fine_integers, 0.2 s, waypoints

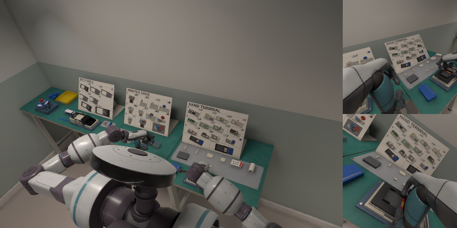R 564 15 39, 1 1 -100, 100 2 1, 25, tips 25 27 133, 25 89 135, 9 56 79. L 555 364 175, 3 -40 -92, -96 25 -14, 6, tips 24 -39 133, 26 -77 135, 9 -54 93. Base. Camera -170 -356 1259, 63 44 -64, 47 -87 -13
56398,1472,3852,22038,22376,228,2540,2465,2659,13336,2492,8868,13472,891,5611,7890,55538,36367,17504,17237,-22986,5031,550,2402,-3948,13341,2635,-7683,13507,876,-5392,9257,0,0,0

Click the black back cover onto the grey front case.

56457,1463,3057,22036,22374,239,1064,2504,3283,13155,2588,8108,13269,893,5620,7893,55552,36282,17494,17210,-22949,5061,534,2398,-3960,13341,2624,-7648,13591,875,-5400,9234,-10,4,4
